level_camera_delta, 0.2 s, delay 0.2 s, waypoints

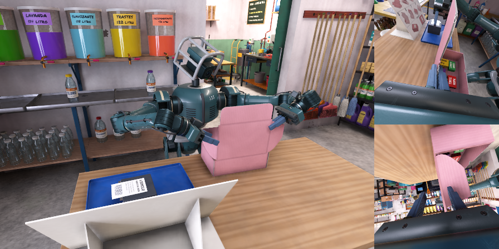R 95 385 745, 83 49 27, -32 1 95, 53. L 349 371 830, -83 49 -27, -31 1 95, 3. Base. Camera 1429, 0 40 92, 100 0 0

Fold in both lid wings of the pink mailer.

R549502515501502500457 L497500499500497500497 B500500500
